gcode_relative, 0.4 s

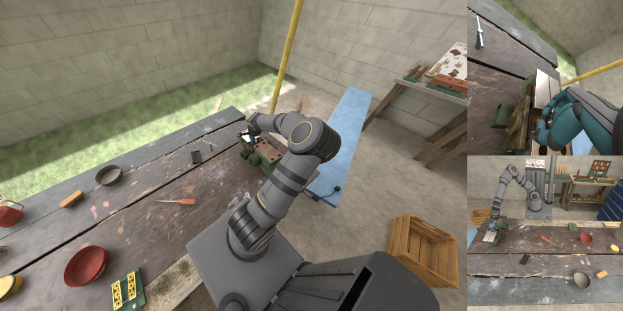R 390 -327 943, -20 2 -98, 77 -62 -17, 3, tips 14 26 91, 16 47 92, 5 36 62. Base. Head -38 52. Camera -1 111 1560, 49 -39 -78, -62 -78 0

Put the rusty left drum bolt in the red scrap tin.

G91 G1 X0.0 Y0.0 Z0.0 A0.0 B0.0 C0.0 S0.1
M100 (thumb) 0.9 4.5 -1.0
M100 (index) -0.1 -0.9 -1.3
M100 (middle) 0.1 0.1 -4.6
